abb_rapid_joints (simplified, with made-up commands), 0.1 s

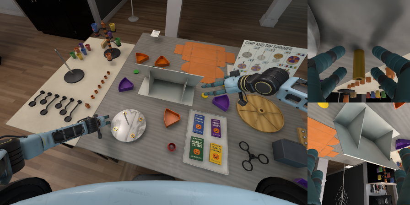R joints 64 82 -81 115 69 -37 -75, 523 -299 340, 58 27 -76, -43 90 0, 112, tips 19 -66 131, 19 66 131, -19 66 131, -19 -66 131. L joints 31 47 -80 73 11 -35 -4, 485 337 33, 51 13 -85, -25 97 0, 38, tips 19 27 131, 19 -27 131, -19 -27 131, -19 27 131. Torso joints 893. Base. Head 0 57. Camera 123 -1 809, 54 0 -84, 0 -100 0
T_ROB_R: MoveAbsJ [63.6,81.5,-80.5,115.0,69.3,-37.1,-74.9], v10, fine, tool0;
T_ROB_R: g_MoveTo 111.7;
T_ROB_R: Set_thumb [18.6,-66.0,131.1];
T_ROB_R: Set_index [18.6,65.9,131.1];
T_ROB_R: Set_middle [-18.6,65.9,131.1];
T_ROB_R: Set_ring [-18.6,-66.0,131.1];
T_ROB_L: MoveAbsJ [31.4,46.7,-80.3,73.4,10.9,-35.3,-4.0], v10, fine, tool0;
T_ROB_L: g_MoveTo 37.6;
T_ROB_L: Set_thumb [18.6,26.8,131.2];
T_ROB_L: Set_index [18.6,-27.0,131.2];
T_ROB_L: Set_middle [-18.6,-27.0,131.2];
T_ROB_L: Set_ring [-18.6,26.9,131.2];
Set_torso [892.7];
Set_base [0.0,0.0,0.0];
Set_head [-0.1,56.9];

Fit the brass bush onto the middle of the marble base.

T_ROB_R: MoveAbsJ [63.6,81.5,-80.5,115.0,69.3,-37.1,-75.0], v10, fine, tool0;
T_ROB_R: Set_thumb [18.6,-65.8,131.2];
T_ROB_R: Set_index [18.6,65.7,131.2];
T_ROB_R: Set_middle [-18.6,65.7,131.2];
T_ROB_R: Set_ring [-18.6,-65.7,131.2];
T_ROB_L: MoveAbsJ [31.4,46.6,-80.3,73.3,11.0,-35.3,-4.1], v10, fine, tool0;
T_ROB_L: g_MoveTo 38.5;
T_ROB_L: Set_thumb [18.6,28.3,131.2];
T_ROB_L: Set_index [18.6,-28.5,131.1];
T_ROB_L: Set_middle [-18.6,-23.5,131.1];
T_ROB_L: Set_ring [-18.6,23.5,131.2];
Set_head [-0.2,56.9];
